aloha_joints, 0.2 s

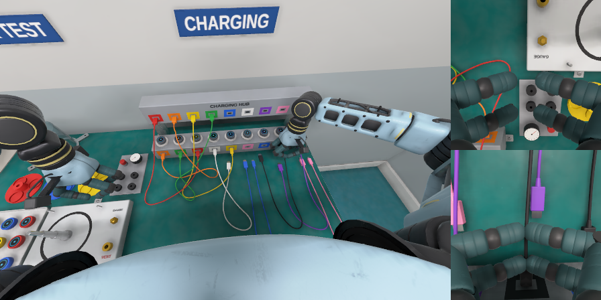R joints 79 64 -95 108 91 -83 -47, 399 -268 815, -20 5 -98, 0 100 5, 0, tips 19 -8 107, 19 6 107, -19 7 108, -19 -7 108. L joints 102 92 -95 140 104 -102 -40, 268 302 945, -20 0 -98, 0 100 0, 14, tips 19 15 109, 19 -15 109, -19 -15 109, -19 15 109. Torso joints 645. Base. Head -6 57. Camera 121 -7 1332, 54 -5 -84, -10 -100 0
[1.777, 1.604, -1.662, 2.449, 1.810, -1.779, -0.701, 0.13, 0.019, 0.015, 0.109, 0.019, -0.015, 0.109, -0.019, -0.015, 0.109, -0.019, 0.015, 0.109, 1.380, 1.109, -1.664, 1.879, 1.580, -1.455, -0.813, 0.00, 0.019, -0.008, 0.107, 0.019, 0.006, 0.107, -0.019, 0.007, 0.108, -0.019, -0.007, 0.108, 0.645, 0.000, 0.000, 0.000, -0.099, 1.001]

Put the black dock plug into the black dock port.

[1.777, 1.605, -1.662, 2.449, 1.810, -1.779, -0.700, 0.12, 0.019, 0.015, 0.109, 0.019, -0.015, 0.109, -0.019, -0.015, 0.109, -0.019, 0.015, 0.109, 1.382, 1.108, -1.663, 1.877, 1.580, -1.456, -0.814, 0.13, 0.019, -0.015, 0.109, 0.019, 0.015, 0.109, -0.019, 0.017, 0.109, -0.019, -0.017, 0.109, 0.645, 0.000, 0.000, 0.000, -0.098, 1.001]
